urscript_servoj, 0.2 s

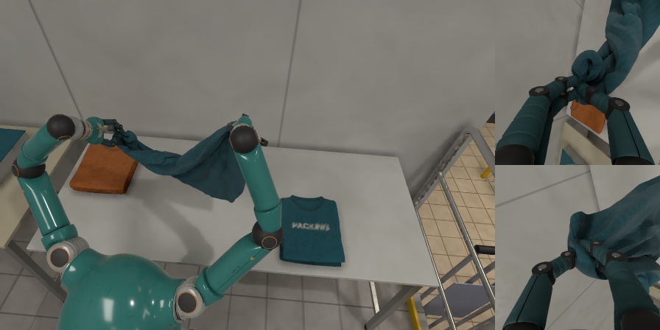R joints 162 72 -60 69 93 -98 -137, 524 -234 638, 79 29 -54, -60 20 -77, 0, tips 0 -1 145, 12 10 149, -12 18 143. L joints 158 76 -56 97 -82 109 -107, 448 193 541, 72 -14 -68, -69 -28 -67, 0, tips 0 8 145, 12 -5 147, -12 -3 146. Torso joints 373. Base. Camera -233 -464 1332, 65 17 -74, 29 -96 4
servoj([2.8264, 1.2600, -1.0512, 1.2027, 1.6266, -1.7055, -2.3950]) # right
rq_move(255) # right
set_thumb([0.000, -0.001, 0.145]) # right
set_index([0.012, 0.010, 0.149]) # right
set_middle([-0.012, 0.018, 0.143]) # right
servoj([2.7505, 1.3250, -0.9818, 1.6885, -1.4266, 1.8951, -1.8603]) # left
rq_move(255) # left
set_thumb([0.000, 0.008, 0.145]) # left
set_index([0.012, -0.005, 0.147]) # left
set_middle([-0.012, -0.003, 0.146]) # left
set_torso([0.373])
set_base([0.000, 0.000, 0.0000])

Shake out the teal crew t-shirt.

servoj([2.8287, 1.2084, -0.9516, 1.1614, 1.5494, -1.6662, -2.3441]) # right
rq_move(254) # right
set_thumb([0.000, 0.026, 0.125]) # right
set_index([0.012, -0.023, 0.132]) # right
set_middle([-0.012, 0.012, 0.141]) # right
servoj([2.7307, 1.3329, -0.9857, 1.7355, -1.4200, 1.8314, -1.8041]) # left
set_thumb([0.000, -0.020, 0.127]) # left
set_index([0.012, 0.019, 0.133]) # left
set_middle([-0.012, 0.019, 0.133]) # left
set_torso([0.372])
